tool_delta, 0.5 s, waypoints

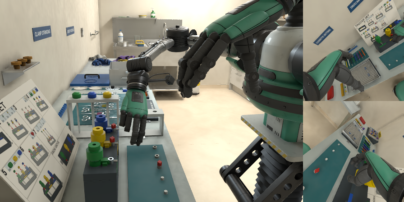R -41 342 677, -17 99 -2, 11 0 -99, 36, tips 15 21 124, 23 73 126, 6 72 125, -10 40 66, -21 39 60. L 113 105 391, 0 100 0, 99 0 11, 96, tips 15 12 123, 21 -106 124, 4 -106 125, -13 -107 122, -28 -104 102. Base. Camera 483, 1 32 95, 100 -2 0

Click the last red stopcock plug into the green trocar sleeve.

R596461565500496500501t500500500i500500500m500501500r500500500l500500500 L500499501500500500500 B500500500
